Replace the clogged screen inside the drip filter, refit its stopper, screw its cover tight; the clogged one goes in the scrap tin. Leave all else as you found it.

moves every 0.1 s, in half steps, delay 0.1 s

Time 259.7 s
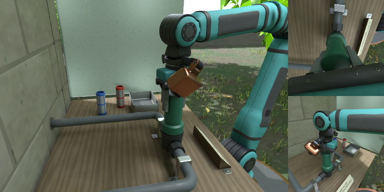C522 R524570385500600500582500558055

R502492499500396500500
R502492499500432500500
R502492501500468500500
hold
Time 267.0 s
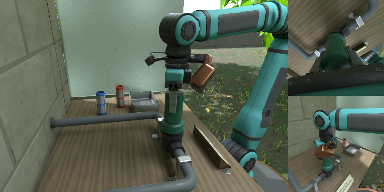C522 R524569385500600500525500597055

hold
hold
hold
R500500500500520500500
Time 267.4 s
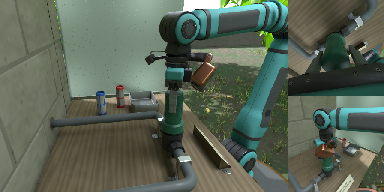C522 R524568385500600500525500597069

R500500500500554500500
R502498501500590500500
R502498501500614500500
R502498501500626500500
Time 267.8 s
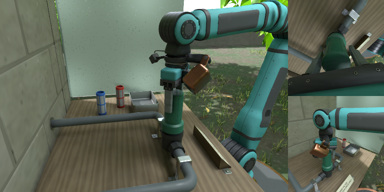C522 R524568385500600500559500581069

R502500501500630500500
R502500501500632500500
R502498501500632500500
R502498499501632502500
